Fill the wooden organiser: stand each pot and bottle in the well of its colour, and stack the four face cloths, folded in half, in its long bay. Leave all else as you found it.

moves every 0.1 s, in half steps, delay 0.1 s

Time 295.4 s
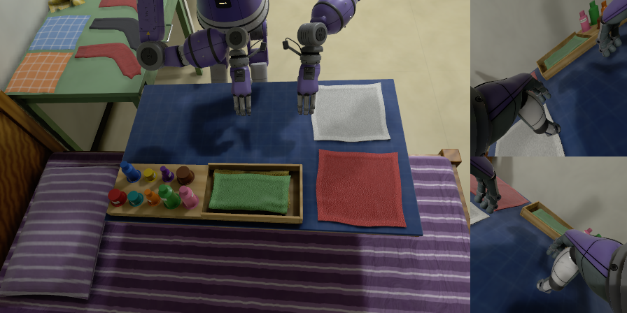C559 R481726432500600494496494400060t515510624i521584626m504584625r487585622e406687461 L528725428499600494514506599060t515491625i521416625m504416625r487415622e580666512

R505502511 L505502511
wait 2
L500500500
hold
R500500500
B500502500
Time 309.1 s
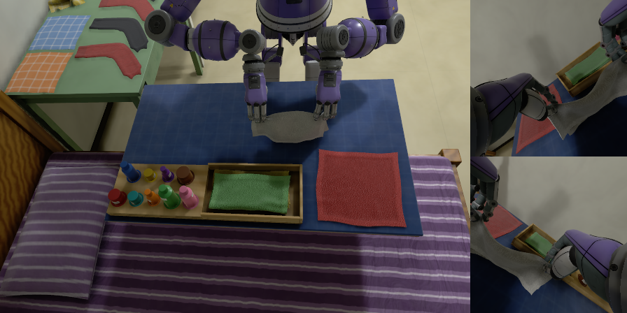C559 R491710406499599483497483401002t516544622i520561625m504560625r487555621e420663464 L537710402498599484513517598000t523457623i530444626m505450624r487451622e597698474

R443502476 L443502476501500498500t497472485
R443502476t502524488 L445502477503500500500e451496465
R442502475 L442502478e466486455
R443502476503502500500m500490495r500499500 L443502476e475480450
R446502479m500489495 L446502479e477478449
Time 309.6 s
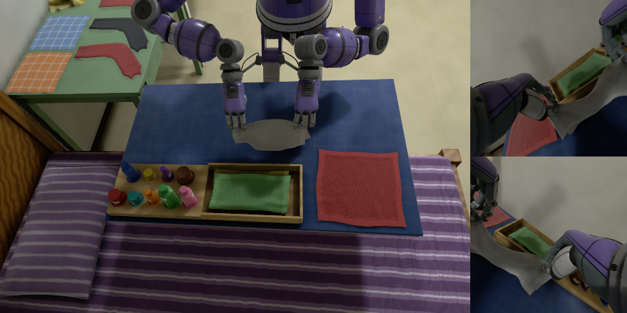C559 R473711399499599485497485401002t517544622i522561626m504560626r487554621e411654472 L519711395499599485513515598000t523456623i530444626m505450624r487452622e582696461

R452504480 L452502480502500501500e475482460
R457502484m501490496 L460502484
R468500487 L468502487
R474500488 L474500488
R483500493 L483500493
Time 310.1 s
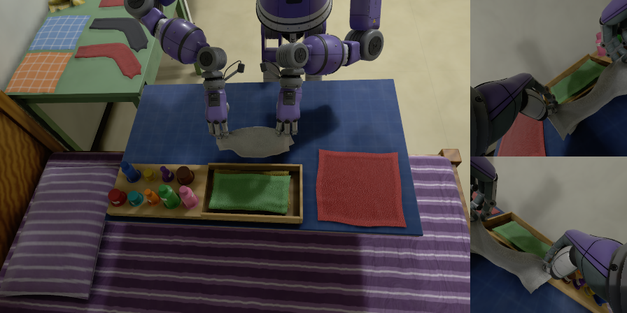C559 R463711394499599486496486401001t517544622i522561626m504559625r487554621e409651475 L509711390498599486513514598000t523457623i530444626m505450624r487452622e575693455

R488500496 L488500496
R494500498 L494500498
hold
R498500499502498501500 L498500499
hold
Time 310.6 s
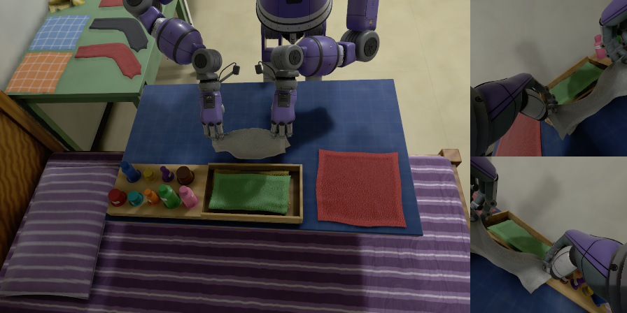C559 R460711393499599486497486401001t517544622i522561626m504559625r487554621e408650476 L506711389498599486513514598000t523457623i530444626m505450624r487452622e573693454

R500500500500500500500 L500500500
hold
hold
L500500500501500498500
hold
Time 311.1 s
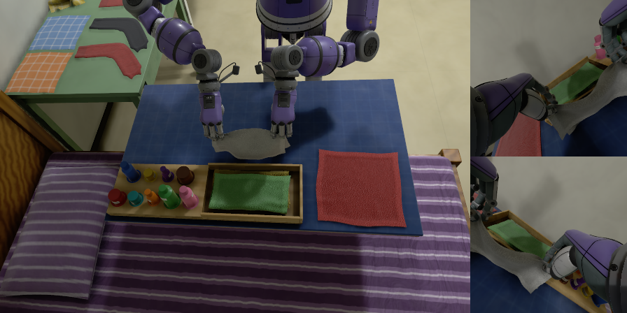C559 R460711393499599486497486401001t518544622i522561626m504559625r487554621e408650476 L506711389498599486513514598000t523457623i530444626m505450624r487452622e573693454

hold
hold
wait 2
R500502497 L500502497
R499504492 L500502493
R499504484 L502504484
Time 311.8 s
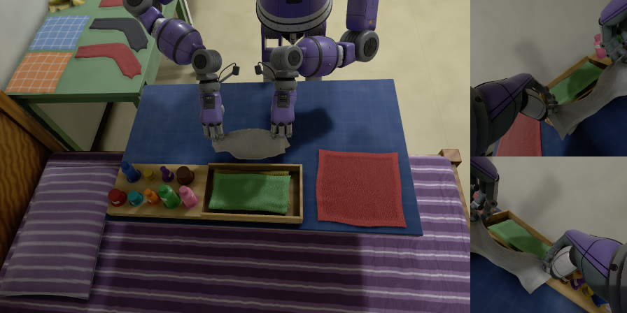C559 R460712393499599486497486401001t518544622i522561626m504559625r487554621e408650476 L506711389499599486513514598000t523457623i530444626m505450624r487452622e572693454

R499506477 L500508476
R498510469 L501510468502502501500
R498512462 L500512463
R498510459 L498510459
R496510460501500498500 L498510459500500500500
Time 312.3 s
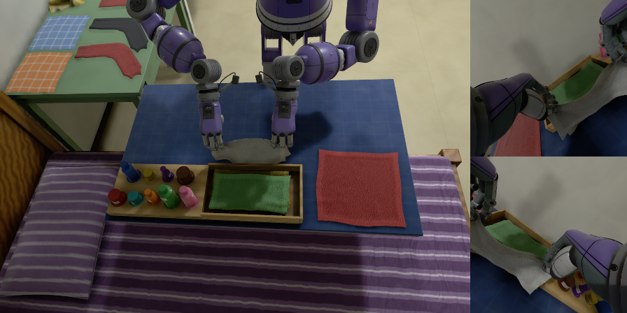C559 R459714383499599487497487401001t518544622i522561626m504559625r487554621e412652470 L505714380498599487514513598000t523457623i530444626m505450624r487452622e571690450

R496510460e515502472 L499510457
R496510458 L499510457503500500500
R498510459 L498510459
R498510462 L496512460
R496512460502500501500 L496514460e488480479
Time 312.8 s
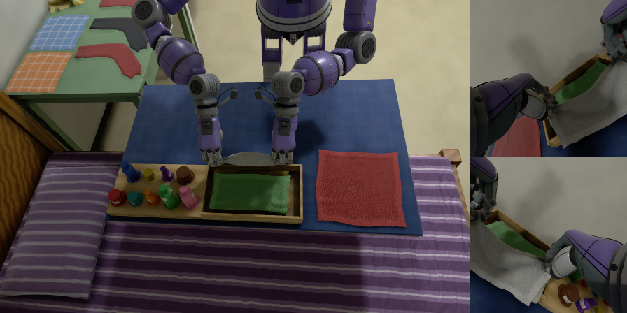C559 R458717373500599488497488401001t518544622i522561626m504559625r487554621e415654464 L505717369499599489514511598000t523457623i530444626m505450624r487452622e567687446

R496514460 L496516460500500500500
R498518462 L498518462
R497522463501500498500 L498520462502500501500
R497518463 L497518463
R497518463 L497518463500500500500e485472477
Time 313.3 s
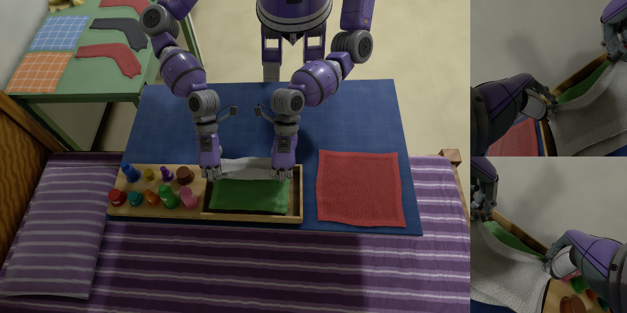C559 R457722363500599489497489401001t518544622i522561626m504559625r487554621e422656457 L504722358499599490514510599000t523457623i530444626m505450624r487452622e563681441

R497522463 L497522463e487466471
R497520463 L497520463500500500500e483464473
R497522466502500501500 L497520466e479464475
R498520469 L496518468e474462478
R499518474 L498518472e469464485
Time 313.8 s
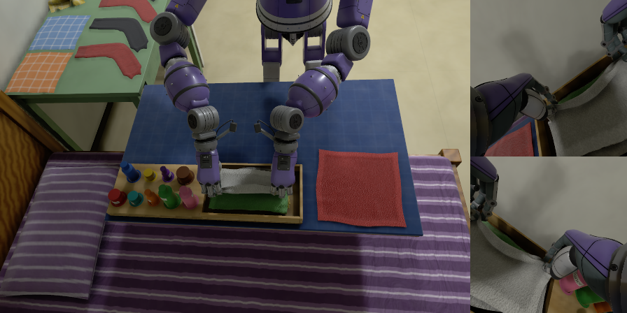C559 R456728352500600490497490401001t518543622i522561626m504559625r487554621e432658448 L503728348499600491514509599000t523457623i530444626m505450624r487452622e556670432

R498514476 L500514476e467468488
R498510482 L498510482m500506497e467470491
R499508487 L498508486
R499506492 L500504490
R499504494 L501504496
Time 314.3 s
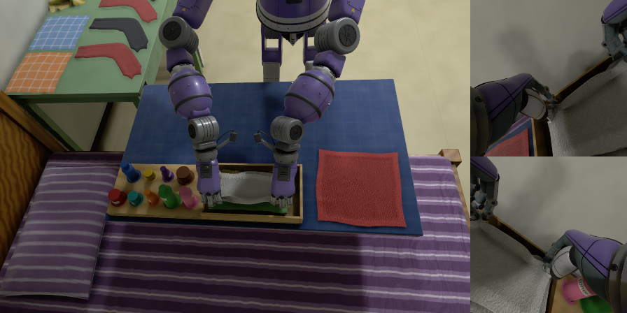C559 R456731348500600490497490401001t518543622i522561626m504559625r487554621e437659444 L502731343499600490514510599000t523457623i530444626m505450624r487452622e547662431

R500502497
hold
hold
R500502497494502501500t501522489i498482493m501491496r500501500 L500502497494498501500t497475487i490517492m500504497r500499500
R499504494490502500500t499509496i499489496m500496498r500503500 L499502494492498501500t495487494i490511495m500500499r500496500
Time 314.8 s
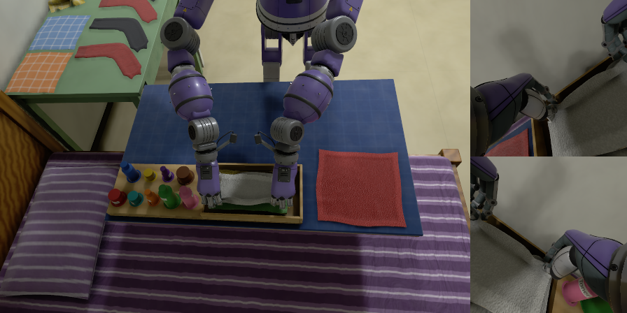C559 R456731347500599489497489401001t518544622i522561626m504559625r487554621e438659444 L502731342499599490514510599000t522457623i530444626m505450624r487452622e546661431

R497504493488500499500t498491501i499501499m500504499r500509500 L500504493489500502500t494506500i494500498m500490501r500486501
R497502493487500501500t498485502i500505500m500507500 L499502492486500502500t495516501i497492499m500487502r500484500e513506499
R499504492487500501500t498484502i500506500m500507500r500509500 L499504492486500502500t495518502i498492499m500484503
R500502490486500499500m500504501 L499502492486500502500t497514501r500494499
R500502490487500501500t500497501i500501500 L499500492487500501500t499504500i500498500m500497500
